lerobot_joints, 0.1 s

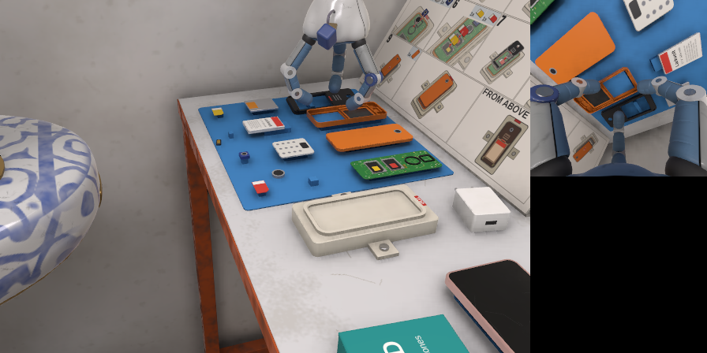R joints -7 39 3 90 -2 51 -104, 565 86 40, -1 1 -100, -41 91 1, 56, tips 0 -36 138, 31 18 137, -31 18 137. Torso joints 452. Camera 228 -538 337, 30 80 -52, 93 -36 -1
{"j1.pos": -7.5, "j2.pos": 39.3, "j3.pos": 2.7, "j4.pos": 89.9, "j5.pos": -1.6, "j6.pos": 51.5, "j7.pos": -103.8, "grip.pos": 40, "thumb_x.pos": 0.0, "thumb_y.pos": -36.3, "thumb_z.pos": 137.9, "index_x.pos": 31.2, "index_y.pos": 18.4, "index_z.pos": 137.4, "middle_x.pos": -31.2, "middle_y.pos": 18.4, "middle_z.pos": 137.4, "t1.pos": 451.6}

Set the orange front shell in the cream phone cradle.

{"j1.pos": -7.6, "j2.pos": 39.5, "j3.pos": 2.8, "j4.pos": 90.1, "j5.pos": -2.1, "j6.pos": 51.1, "j7.pos": -104.3, "grip.pos": 40, "thumb_x.pos": 0.0, "thumb_y.pos": -37.0, "thumb_z.pos": 137.5, "index_x.pos": 31.4, "index_y.pos": 18.6, "index_z.pos": 137.5, "middle_x.pos": -31.4, "middle_y.pos": 18.6, "middle_z.pos": 137.5, "t1.pos": 451.6}
